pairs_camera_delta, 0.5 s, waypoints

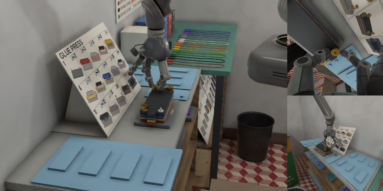R 43 -42 1467, 1 92 39, -54 -33 78, 29, tips 0 -27 176, 30 124 157, 0 25 178, -30 125 157. Base. Camera 616, -1 -92 -39

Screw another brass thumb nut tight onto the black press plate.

position x=-1 y=-1 z=+1 rotation rx=+0.1 ry=+11.5 rz=+4.9 grip=-22 thumb thumb_x=+0 thumb_y=+3 thumb_z=+0 index index_x=+0 index_y=+0 index_z=+0 middle middle_x=+0 middle_y=-7 middle_z=+0 ring ring_x=+0 ring_y=+0 ring_z=+0 | base forward=+0 left=+0 turn_left=+0.0
